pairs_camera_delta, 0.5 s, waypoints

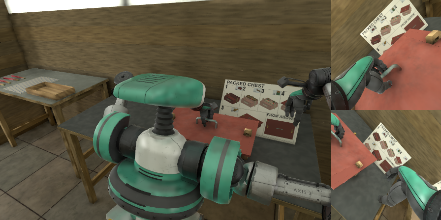R 474 29 752, 6 89 46, 23 -46 86, 52, tips 15 13 124, 24 80 125, 6 81 125, -10 41 66, -21 39 59. L 207 60 1008, 15 83 54, -61 50 -61, 26, tips 15 -27 124, 21 -69 126, 4 -67 125, -12 -66 121, -28 -70 109. Base. Camera 1499, -6 -88 -47

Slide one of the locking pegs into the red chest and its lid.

R: position x=+0 y=+0 z=+0 grip=+1 thumb thumb_x=+0 thumb_y=+0 thumb_z=+0 index index_x=+0 index_y=+0 index_z=+0 middle middle_x=+0 middle_y=+0 middle_z=+0 ring ring_x=+0 ring_y=+0 ring_z=+0 little little_x=+0 little_y=+0 little_z=+0 | L: position x=-1 y=-17 z=-9 grip=+2 thumb thumb_x=+0 thumb_y=+0 thumb_z=+0 index index_x=+0 index_y=+0 index_z=+0 middle middle_x=+0 middle_y=-1 middle_z=+0 ring ring_x=-1 ring_y=-2 ring_z=+0 little little_x=+0 little_y=-1 little_z=+0 | base forward=+0 left=+0 turn_left=+0.0
